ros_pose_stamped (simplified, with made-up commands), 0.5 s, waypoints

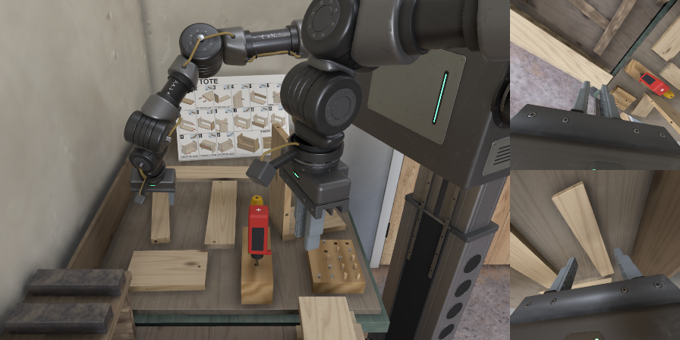R 581 -389 101, -9 -38 -92, 93 -36 6, 68. L 479 182 368, 0 0 -100, -10 -100 0, 20. Base. Camera 747 551 741, -39 -77 -51, -90 44 1
right_pose: {position: {x: 0.5808, y: -0.3888, z: 0.1005}, orientation: {x: 0.813, y: 0.547, z: -0.146, w: 0.135}}
right_gripper: {position: 0.0676}
left_pose: {position: {x: 0.4785, y: 0.1821, z: 0.3679}, orientation: {x: 0.999, y: -0.048, z: -0.001, w: 0.002}}
left_gripper: {position: 0.0201}
base: {forward: 0.0000, left: 0.0000, turn_left: 0.000}

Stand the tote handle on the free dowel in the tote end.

right_pose: {position: {x: 0.5715, y: -0.4155, z: 0.0343}, orientation: {x: 0.776, y: 0.598, z: -0.159, w: 0.122}}
left_pose: {position: {x: 0.4786, y: 0.1820, z: 0.3677}, orientation: {x: 0.999, y: -0.048, z: -0.001, w: 0.002}}
